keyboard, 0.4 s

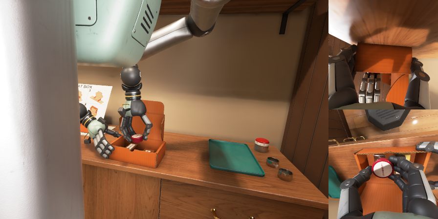R -92 246 633, 13 99 -4, -96 14 26, 44, tips 0 -32 145, 23 21 147, 0 29 146, -23 15 147. L -191 316 692, 80 56 -20, 24 0 97, 122, tips 0 75 145, 23 -65 147, 0 -65 147, -23 -66 146. Base. Camera 354, 1 21 98, 100 -6 0

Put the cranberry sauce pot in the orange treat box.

R> a3 w2 x15 L> d1 x15
